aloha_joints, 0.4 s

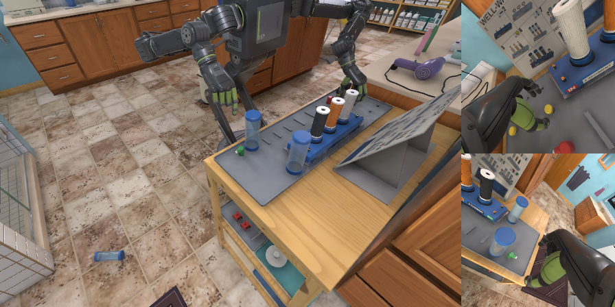R joints 124 107 -107 121 -100 72 -164, 363 -460 996, 1 1 -100, 100 -1 1, 52, tips 15 1 124, 15 92 126, 6 44 75, -10 40 66, -22 39 60. L joints 84 44 -103 115 37 -68 86, 495 140 851, 5 -1 -100, -100 1 -5, 57, tips 15 -10 124, 24 -83 125, 6 -83 125, -10 -40 66, -21 -39 59. Torso joints 386. Base. Camera 862 -816 1379, -57 42 -70, 62 78 -3
[1.465, 0.764, -1.798, 2.013, 0.653, -1.191, 1.498, 0.60, 0.015, -0.010, 0.124, 0.024, -0.083, 0.125, 0.006, -0.083, 0.125, -0.010, -0.040, 0.066, -0.021, -0.039, 0.059, 2.163, 1.865, -1.864, 2.105, -1.739, 1.258, -2.868, 0.54, 0.015, 0.001, 0.124, 0.015, 0.092, 0.126, 0.006, 0.044, 0.075, -0.010, 0.040, 0.066, -0.022, 0.039, 0.060, 0.386, 0.000, 0.000, 0.000]

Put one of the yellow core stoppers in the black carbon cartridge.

[1.451, 0.768, -1.802, 2.008, 0.636, -1.183, 1.501, 0.57, 0.015, -0.013, 0.124, 0.024, -0.080, 0.125, 0.006, -0.080, 0.125, -0.010, -0.040, 0.066, -0.021, -0.039, 0.059, 2.163, 1.865, -1.864, 2.105, -1.739, 1.258, -2.867, 0.54, 0.015, 0.001, 0.124, 0.015, 0.092, 0.126, 0.006, 0.044, 0.075, -0.010, 0.041, 0.065, -0.022, 0.039, 0.060, 0.386, 0.000, 0.000, 0.000]
